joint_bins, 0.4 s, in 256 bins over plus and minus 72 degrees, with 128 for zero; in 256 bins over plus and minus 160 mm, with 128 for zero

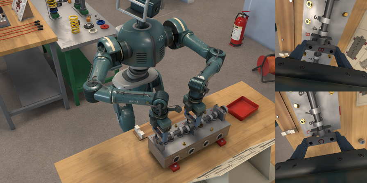R joints 92 39 -88 87 92 -93 -41, 518 -197 191, 0 1 -100, 100 -1 0, 75. L joints 88 7 -81 69 85 -97 152, 517 -10 190, 0 0 -100, 100 -1 0, 75. Torso joints 418. Base. Camera 1218 -696 1162, -67 37 -64, 50 87 -2

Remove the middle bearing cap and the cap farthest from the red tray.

133 123 128 121 131 125 161 150 132 125 130 120 130 125 86 150 128 128 128 128
